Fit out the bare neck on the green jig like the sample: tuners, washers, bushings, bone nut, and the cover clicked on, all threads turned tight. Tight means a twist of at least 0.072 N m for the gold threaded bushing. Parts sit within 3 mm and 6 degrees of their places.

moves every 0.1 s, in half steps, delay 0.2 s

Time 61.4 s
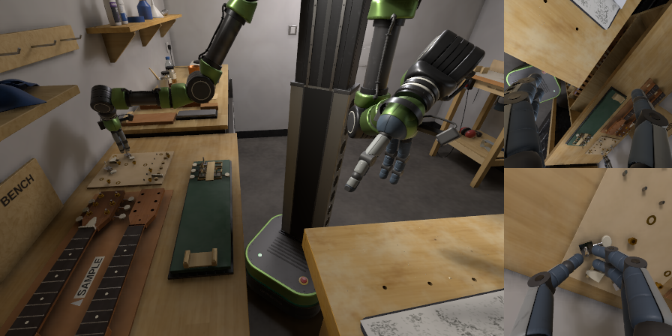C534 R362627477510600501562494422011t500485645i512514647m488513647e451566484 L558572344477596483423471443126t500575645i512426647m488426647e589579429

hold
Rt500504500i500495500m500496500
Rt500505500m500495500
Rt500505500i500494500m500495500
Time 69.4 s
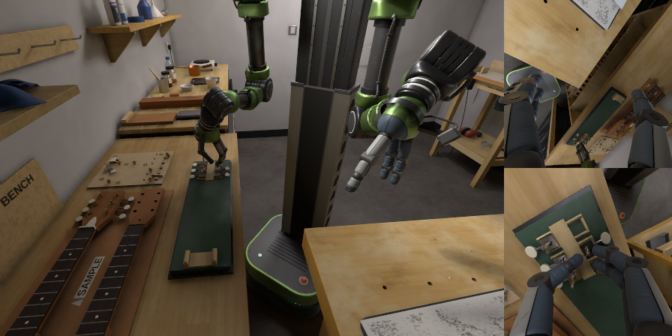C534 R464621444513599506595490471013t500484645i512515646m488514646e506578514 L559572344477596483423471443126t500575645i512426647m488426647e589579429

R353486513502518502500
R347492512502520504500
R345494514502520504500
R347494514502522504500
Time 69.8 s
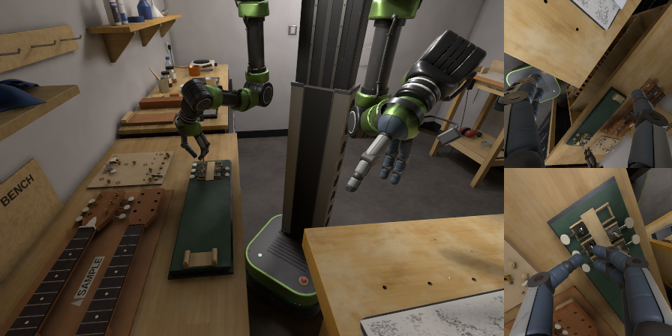C534 R446616445513599505593490464013t500484645i512515646m488514646e504579504 L559572344477596483423471443126t500575645i512426647m488426647e589579429

R347496514500520504500
R347496512500522504500
R347496512500520504500
R347494512502522504500
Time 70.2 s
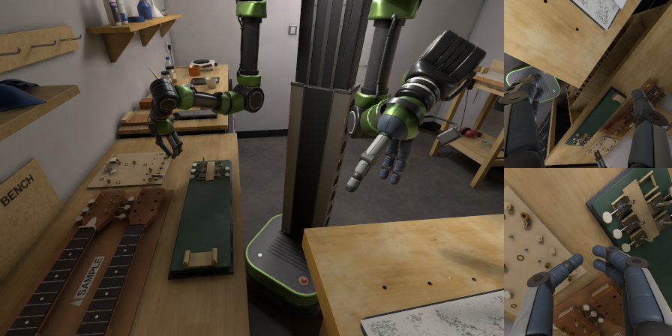C534 R419615447512599504587491452013t500484645i512515646m488514646e490579489 L559572344477596483423471443126t500575645i512426647m488426647e589579429

R347494512502520504500
R347494512502522504500
R347494512500520504500
R349494513500522504500
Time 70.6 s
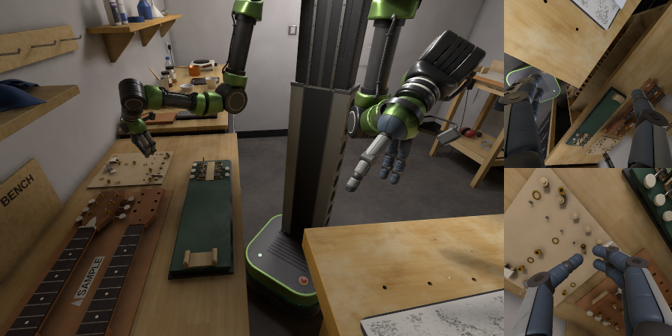C534 R394615449512599503581492442013t500484645i512515646m488514646e472574480 L558572344477596483423471443126t500575645i512426647m488426647e589579429

R349494513500520504500
R349496513500520504500
R369508512500518504500
R403530508500514504500
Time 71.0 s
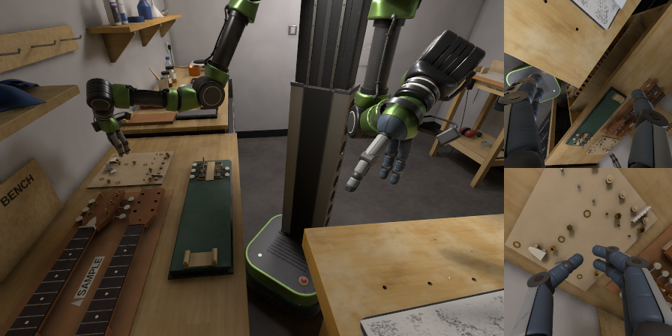C534 R373615450511599502575493434013t500484645i512515646m488514646e457567476 L558572344477596483423471443126t500575645i512426647m488426647e589579429

R444542504
R476540502
R494528502500502502500
R500516500
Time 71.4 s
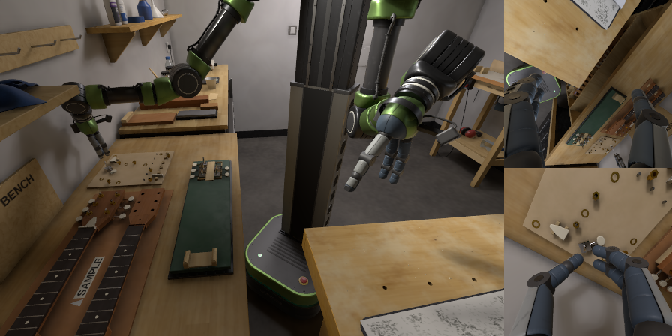C534 R355618452510599501569494428013t500484645i512515646m488514646e441556472 L558572344477596483423471443126t500575645i512426647m488426647e589579429

R502508500
hold
hold
hold
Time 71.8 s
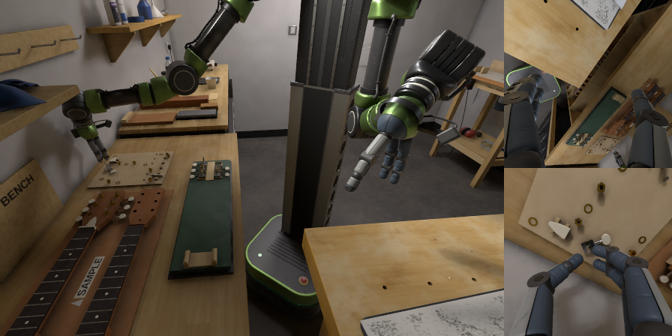C534 R353622452510600501569494427013t500484645i512515646m488514646e439554471 L559572344477596483423471443126t500575645i512426647m488426647e589579429

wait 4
R504496500
hold
hold
hold
R502504498
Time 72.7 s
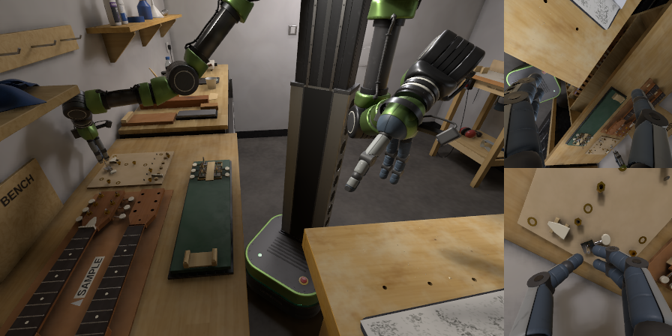C534 R354622451510600501569494427013t500484645i512515646m488514646e440554471 L558572344477596483423471443126t500575645i512426647m488426647e589579429

R502512496500500502500
R502520496
R502526498
R502524500t500503499i500498499m500498499
R504520500t500501500i500499500m500499500
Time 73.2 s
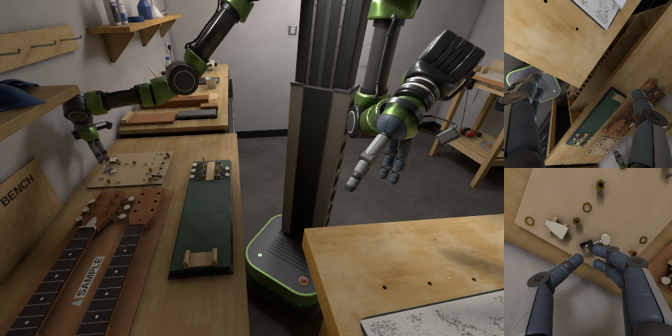C534 R354624451509600501569495427013t500484645i512515646m488514646e439554471 L558572344477596483423471443126t500575645i512426647m488426647e589579429

Rt500502499i500498500m500498500
Rt500504498i500497499m500497499
R502500502i500497499m500497499
Rt500499500i500501500m500501500
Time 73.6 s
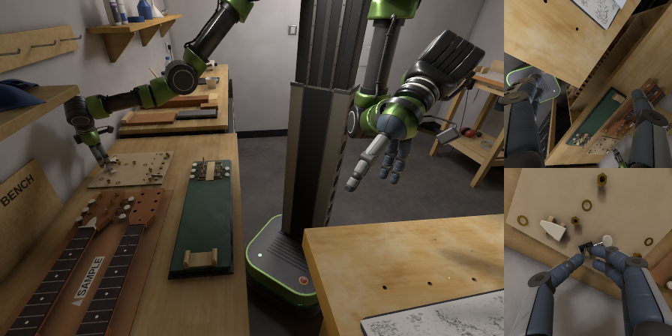C534 R354628451509600501569495427010t500486645i512514646m488513646e439553471 L558572344477596483423471443126t500575645i512426647m488426647e589579429

Rt500501500i500499500m500499500
Rt500500502i500498501m500498501
hold
Rt500502502i500497501m500497501
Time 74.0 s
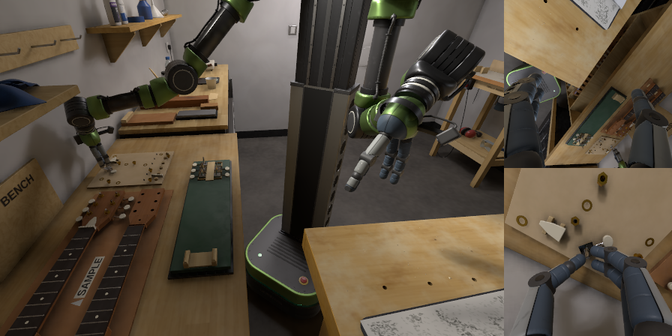C534 R354628451509600501569495427005t500489644i512511646m488511646e439553471 L558572344477596483423471443126t500575645i512426647m488426647e589579429

Rt500504500i500496500m500496500
Rt500505500i500495500m500495500
Rt500501500i500499500m500499500
Rt500503498i500497498m500499499
Rt500505497i500496497m500498498
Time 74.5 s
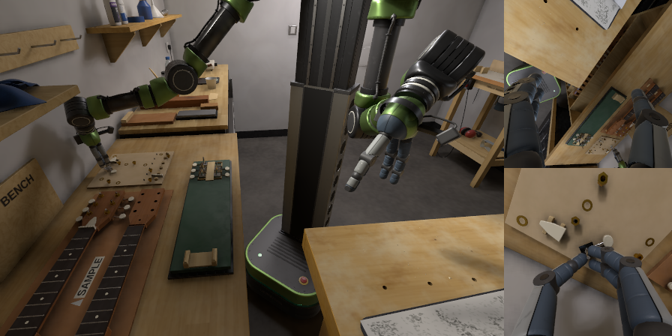C534 R354628451509600501569495427000t500491646i512508647m488507647e439553471 L558572344477596483423471443126t500575645i512426647m488426647e589579429

Ri500496498
Rt500504499i500495499m500498500
Rm500498500
Ri500494498
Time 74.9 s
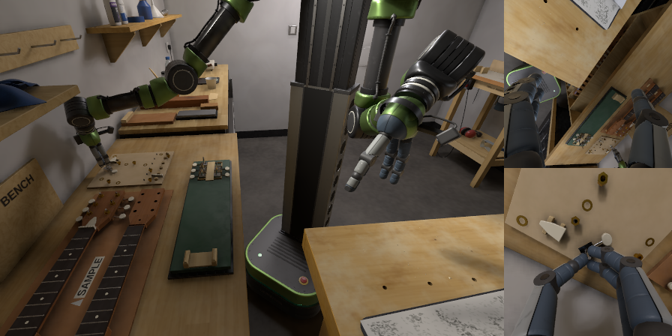C534 R354628451509600501569495427000t500493644i512508646m488505645e439553471 L558572344477596483423471443126t500575645i512426647m488426647e589579429

hold
hold
R502476500
R504452500
R506416500
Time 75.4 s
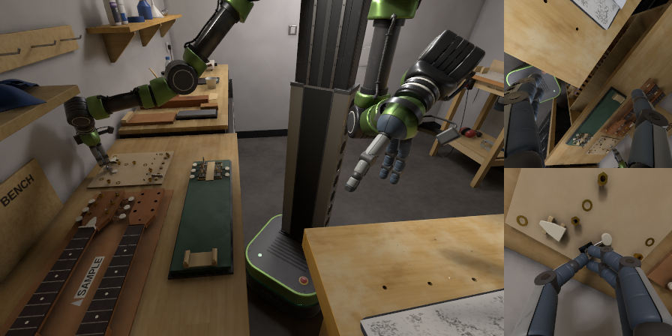C534 R354628451509600501569495427000t500493645i512508647m488504645e439553471 L558572344477596483423471443126t500575645i512426647m488426647e589579429

R516394501500498500500
R552406501500494500500
R594434504500490500500
R628468504500486500500
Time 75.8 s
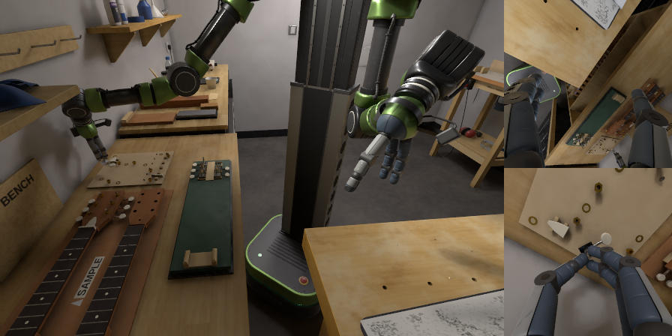C534 R354616451508600501569495428000t500493645i512508647m488504645e443557472 L558572344477596483423471443126t500575645i512426647m488426647e589579429

R644484505500482500500
R648492505500482498500
R648494505500482498500
R648496505500482498500
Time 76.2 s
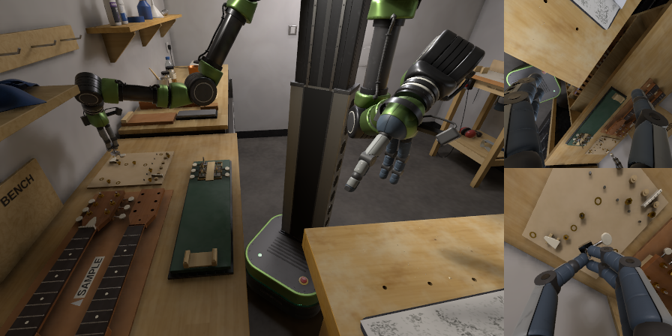C534 R370610451508600502573495432000t500493645i512508647m488504645e456567475 L558572344477596483423471443126t500575645i512426647m488426647e589580429

R648498505500482498500
R648498505500482498500
R648496505500482498500
R646496505500482500500
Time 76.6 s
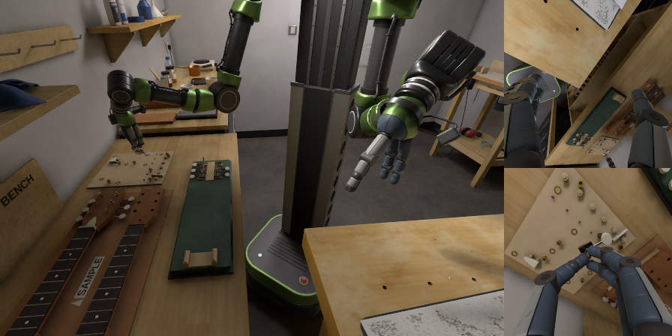C534 R396609452508600502581495441000t500493645i512508647m488504645e479577484 L558572344477596483423471443126t500575645i512426647m488426647e589579429

R646496507500482498500
R646496507500482498500
R646496507500482498500
R646496505500482498500
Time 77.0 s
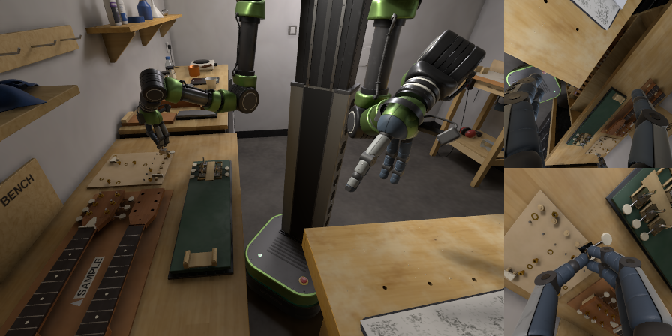C534 R416609452507600503585496448000t500493645i512508647m488504645e492579491 L559572344477596483423471443126t500575645i512426647m488426647e589579429

R644496505500482500500
R644498507500482498500
R642502507500482498500
R626524506500484498500
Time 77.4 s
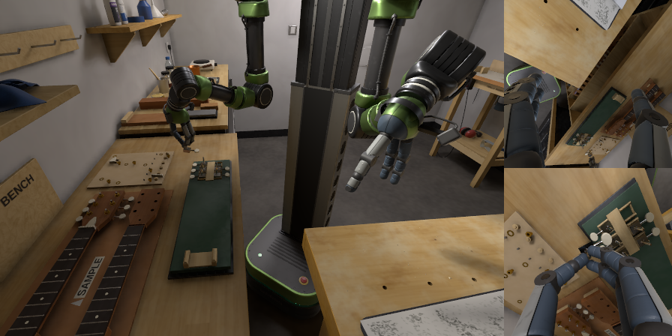C534 R439608452507600504590496457000t500493645i512508647m488504645e506579504 L559572344477596483423471443126t500575645i512426647m488426647e589579429

R602548504500488498500
R566566504500492498500
R534568504
R514556503i500493497
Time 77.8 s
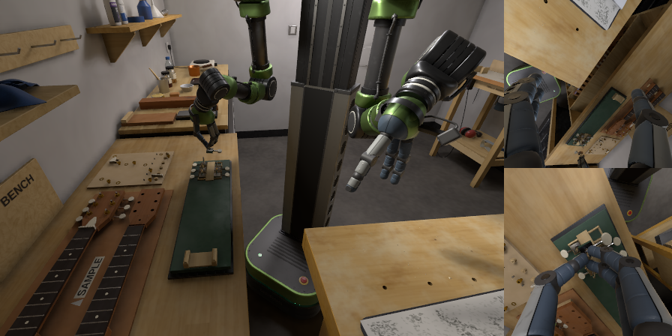C534 R461612453506600505594496466000t500493645i512508647m488504645e510576521 L559572344477596483423471443126t500575645i512426647m488426647e589579429

R504538502
R502522500
R500510500
hold
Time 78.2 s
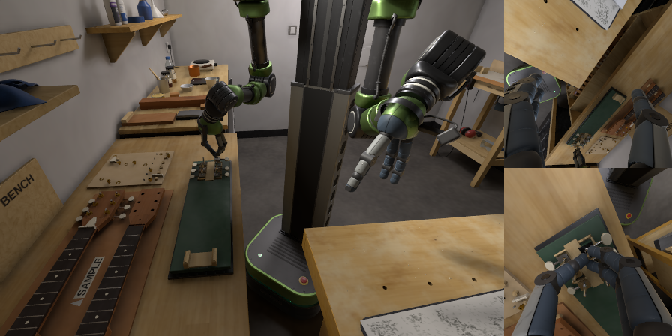C534 R464620453507600506594495467000t500493645i512508647m488504645e510575523 L559572344477596483423471443126t500575645i512426647m488426647e589579429

R500502502
hold
hold
hold
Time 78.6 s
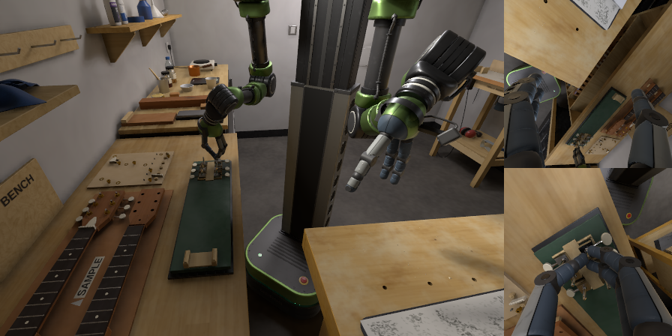C534 R464622453507600506594495467000t500493645i512508647m488504645e510575523 L559572344477596483423471443126t500575645i512426647m488426647e589579429

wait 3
R500500502
hold
hold
R498502502498496494500
R496504504497494490500
R496508504499494490500
R498510502
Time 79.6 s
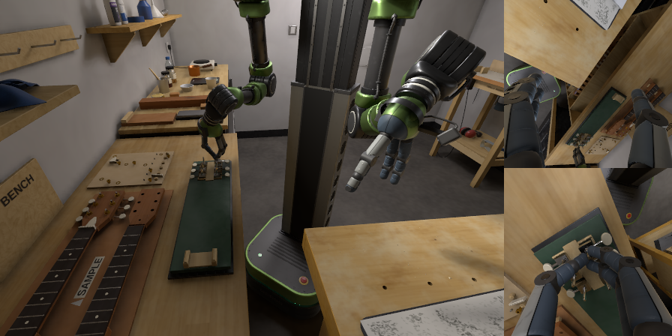C534 R464622453508600505594494468000t500493645i512508647m488504645e511575523 L559572344477596483423471443126t500575645i512426647m488426647e589579429

R500510502
R500510502
R502510502
R502508502
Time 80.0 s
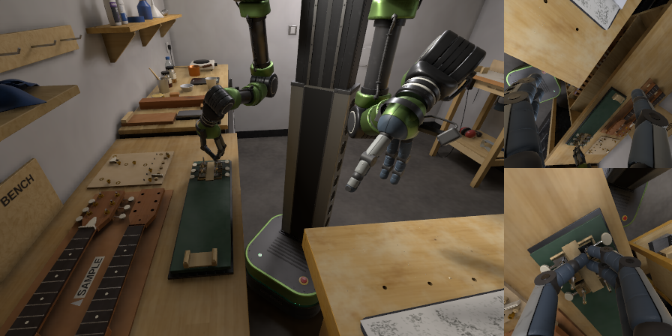C534 R463624453512599505595490470000t500493645i512508647m488504645e512575522 L559572344477596483423471443126t500575645i512426647m488426647e589579429

R502506502
hold
hold
hold
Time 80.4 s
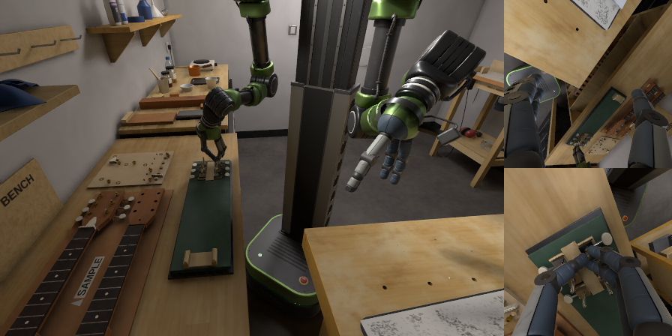C534 R463625453512599505595490470000t500493645i512508647m488504645e512575522 L559572344477596483423471443126t500575645i512426647m488426647e589579429

Rt500502500i500497499
Rt500499500i500500501m500499500
Rt500499500i500502500m500502500
Rt500497500i500503500m500503500
Rt500496500i500504499m500505500
Rt500494500i500506500m500508501
Ri500504500m500507501
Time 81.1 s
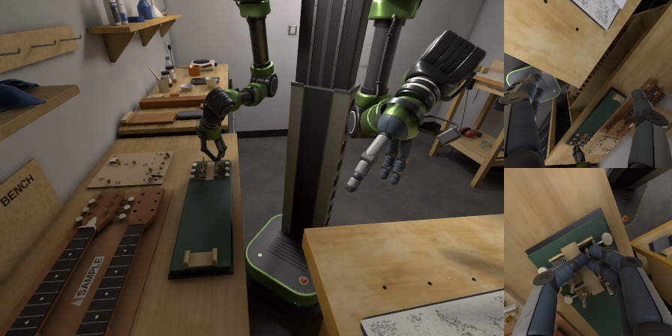C534 R463625454512599505595490470000t500490645i512510647m488505645e512575522 L559572344477596483423471443126t500575645i512426647m488426647e589579429

Rm500506501
hold
Rt500499500
R500488502
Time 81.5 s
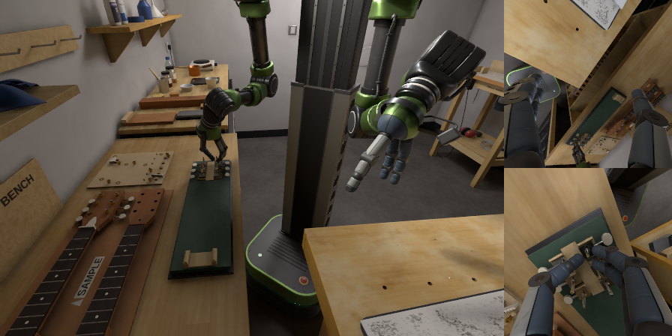C534 R463625454512599505595490470012t500485645i512515647m488513646e512575522 L559572344477596483423471443126t500575645i512426647m488426647e589579429

R500466502
R493448486498498500500t500492500i500508500m500508500
R481438455494496500500t500483500i500516500m500517500
R467446420490494501500t500478500i500522500m500523500
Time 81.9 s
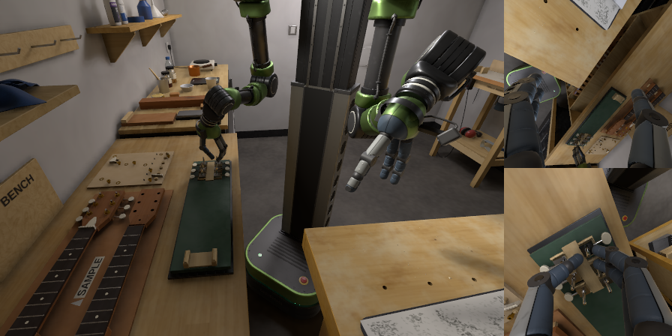C534 R463623453512599505595490470013t500484645i512515647m488515647e512575522 L559572344477596483423471443126t500575645i512426647m488426647e589579429

R457462391488490501500m500517500
R452480375486488503500
R448490368486488503500
R446494364484488503500
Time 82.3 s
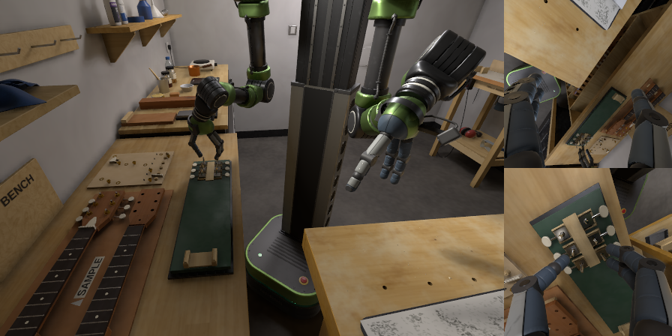C534 R457615438511599500596490475058t500462646i512537647m488537647e505578509 L559572344477596483423471443126t500575645i512426647m488426647e589579429

R446494364484488505500
R446494364482486505500
R448494364482486505500
R446494364482486505500
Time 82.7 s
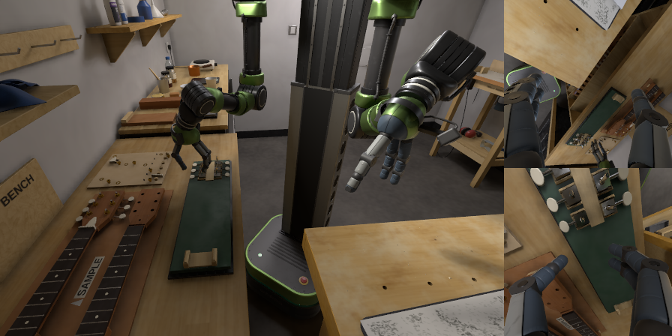C534 R449614419509599493598490481060t500461645i512538647m488538647e499580496 L559572344477596483423471443126t500575645i512426647m488426647e589579429

R446494366482486507500
R446492366482488507500
R446494366484488507500
R446492364484488507500
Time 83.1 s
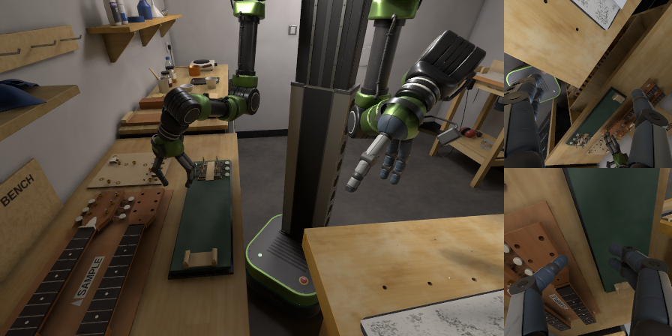C534 R441614397508599485599491490060t500461645i512538647m488538647e492578481 L559572344477596483423471443126t500575645i512426647m488426647e589579429

R446494364484486507500
R446494364482486507500
R448494366482486507500
R446496366481488509500
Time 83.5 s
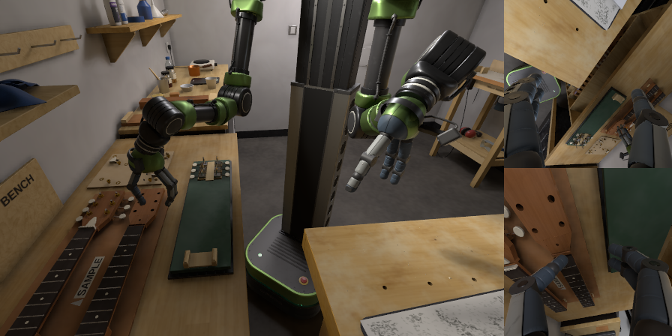C534 R432613375506597477600494498060t500461645i512538647m488538647e484573466 L559572344477596483423471443126t500575645i512426647m488426647e589579429

R446498366483488509500
R455512385485490509500
R467532420490492505500
R483544457492496503500
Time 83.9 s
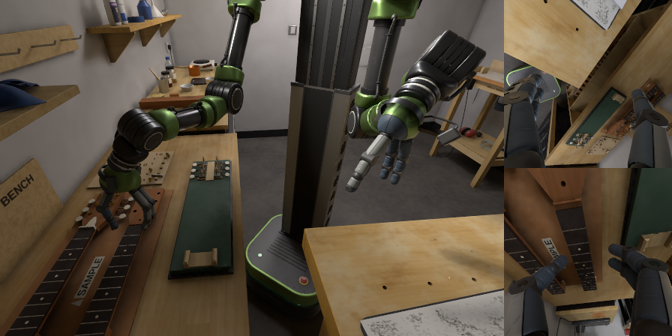C534 R423613353504595469600498505060t500461645i512538647m488538647e477565451 L559572344477596483423471443126t500575645i512426647m488426647e589579429

R493540484
R498528496
R500516502
hold
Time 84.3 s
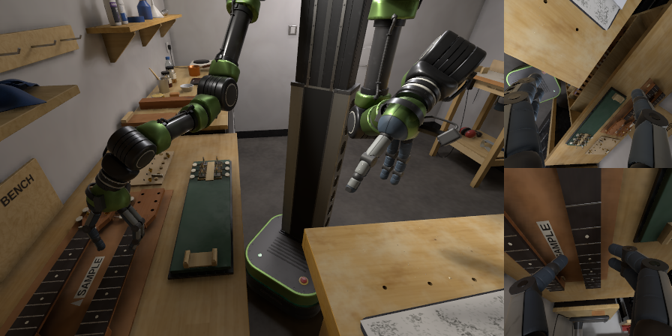C534 R420619345503594466600500508060t500461645i512538647m488538647e474559444 L559572344477596483423471443126t500575645i512426647m488426647e589580429

hold
hold
hold
hold
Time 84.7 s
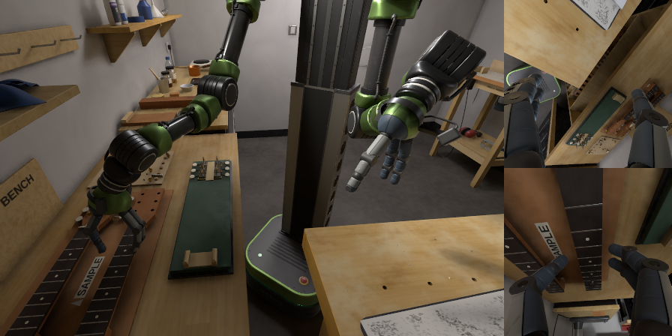C534 R420620345503594465600500508060t500461645i512538647m488538647e474559443 L559572344477596483423471443126t500575645i512426647m488426647e589579429

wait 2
R502508504t500501500i500499500m500499500
R504520504502498500500
R504532504
R504536502
R502534502
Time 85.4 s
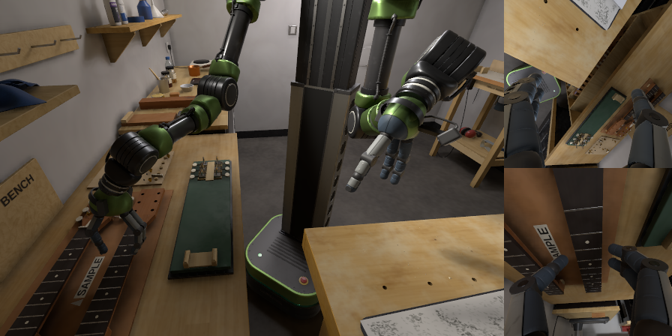C534 R420623345503594466600500508059t500462646i512537647m488537647e474559443 L559572344477596483423471443126t500575645i512426647m488426647e589580429

R502526502
R500514502
hold
hold
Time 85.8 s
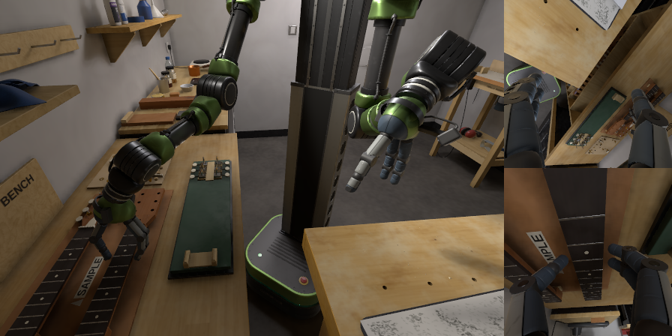C534 R421628345503594466600500509058t500462646i512537647m488537647e473558442 L559572344477596483423471443126t500575645i512426647m488426647e589579429

R500500504t500504500i500496500m500496500
Rt500505500i500495500m500495500
Rt500501500i500499500m500499500
R500500502t500510498i500492499m500492499
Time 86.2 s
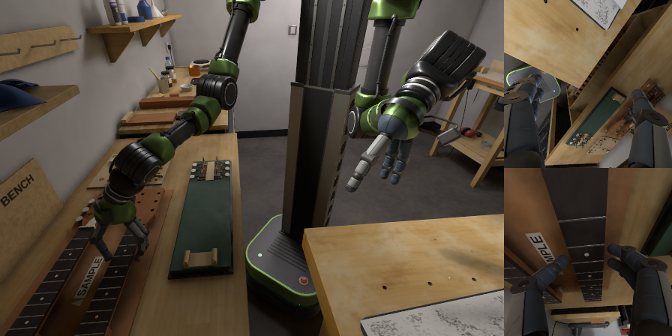C534 R421628345503594466600500509053t500465646i512534647m488535647e473558442 L559572344477596483423471443126t500575645i512426647m488426647e589579429

Rt500504500i500496500m500496500
Rt500505500i500495500m500495500
Rt500500501i500499500m500499500
Rt500514496i500489497m500489497
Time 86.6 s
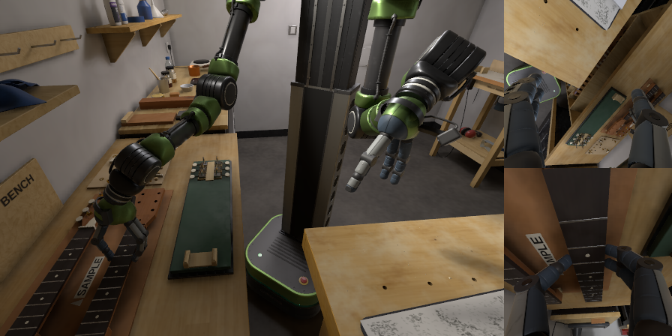C534 R420628345503594466600500509044t500469645i512530647m488531647e473558442 L559572344477596483423471443126t500575645i512426647m488426647e589579429

Rt500528490i500479494m500478494
Rt500536483i500472490m500471490
Rt500534484
Rt500534485i500471490m500470490
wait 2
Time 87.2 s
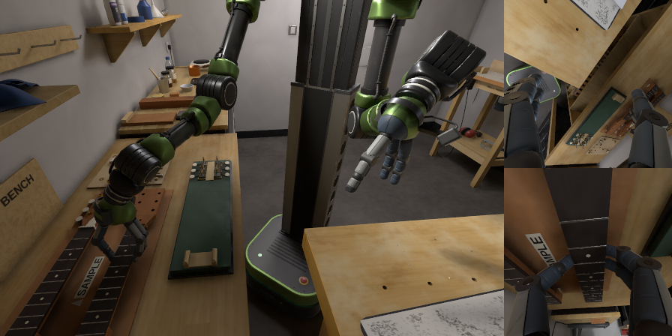C534 R420628345503594466600500509039t500473644i512529646m488529646e473558442 L559572344477596483423471443126t500575645i512426647m488426647e589580429

hold
hold
R502496504
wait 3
R500482502
R500466502
R500438502
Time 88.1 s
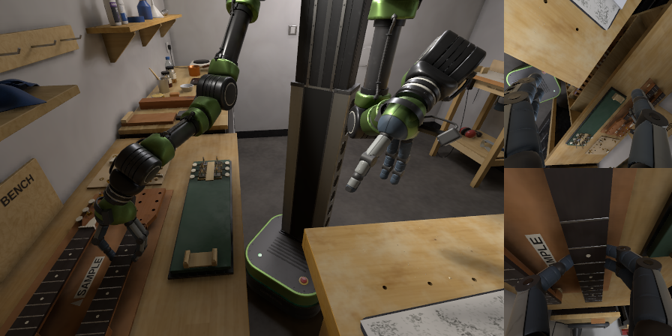C534 R421628345503594466600500509039t500473644i512529646m488529646e473558443 L559572344477596483423471443126t500575645i512426647m488426647e589580429

R502420506
R513418517
R526432532
R541456549
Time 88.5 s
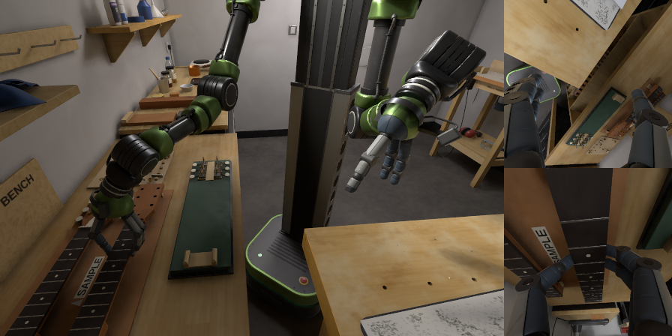C534 R421620345503594466600500508039t500473644i512529646m488529646e474560445 L559572344477596483423471443126t500575645i512426647m488426647e589579429

R552476561
R562488570
R567494576
R573496583
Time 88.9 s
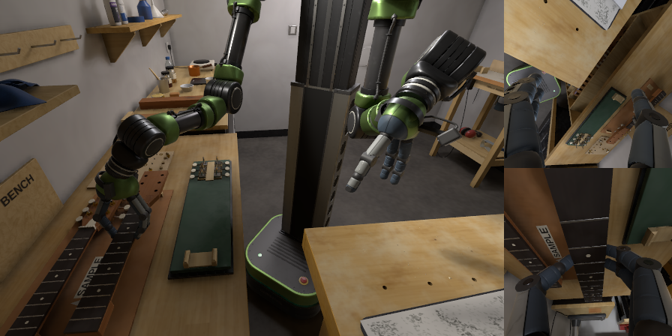C534 R427613353503594466600500508039t500473644i512529646m488529646e480567453 L559572344477596483423471443126t500575645i512426647m488426647e589580429

R575498589
R578498591
R580498593
R582498595
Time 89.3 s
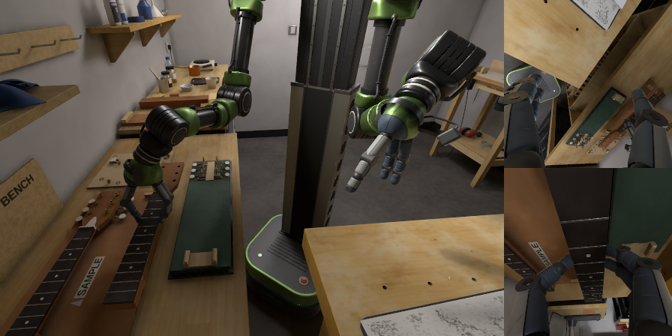C534 R437613363503594466600500508039t500473644i512529646m488529646e485573463 L559572344477596483423471443126t500575645i512426647m488426647e589579429

R584498595
R584498595
R582498593
R569506581500498498500
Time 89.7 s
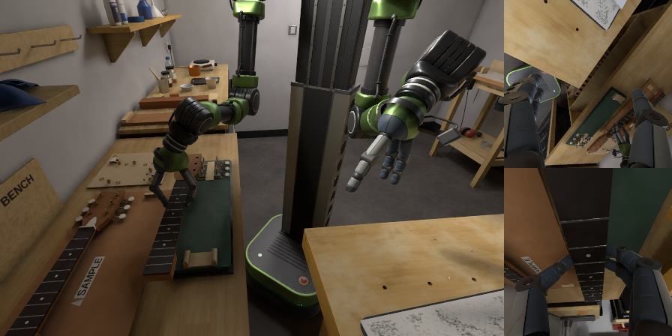C534 R449613378503594466600500508039t500473644i512529646m488529646e493578479 L559572344477596483423471443126t500575645i512426647m488426647e589579429

R554514566
R534518540
R517518521
R505512508
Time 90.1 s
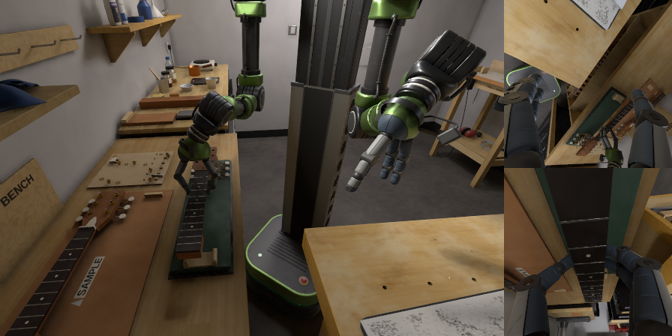C534 R462614392503594466600500509039t500473644i512529646m488529646e499580495 L559572344477596483423471443126t500575645i512426647m488426647e589579429

R502508504
hold
hold
hold
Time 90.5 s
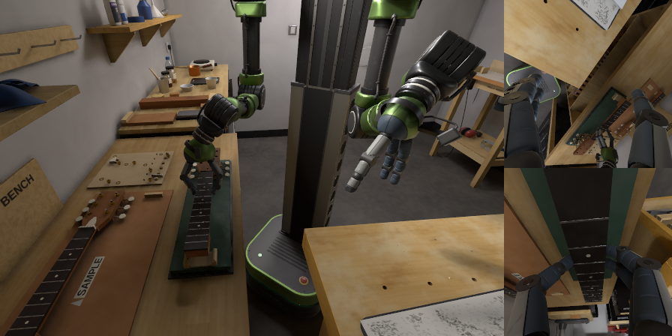C534 R463616393504594466600500509039t500473644i512529646m488529646e499580497 L559572344477596483423471443126t500575645i512426647m488426647e589579429

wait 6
R500498502
hold
hold
R500500502
R500504502502500500500
R498508502
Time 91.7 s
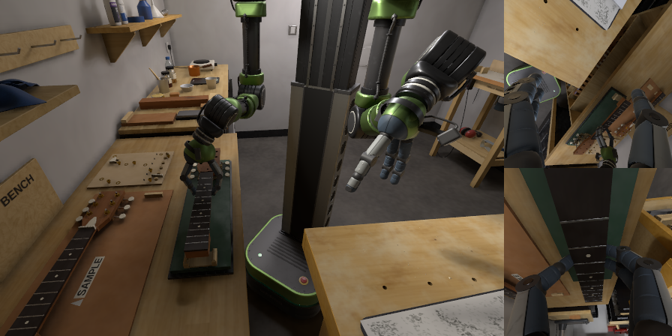C534 R463617393504594466600500509039t500473644i512529646m488529646e499580497 L559572344477596483423471443126t500575645i512426647m488426647e589579429

R498510502502498500500
R500512504
R500512504
R500512504
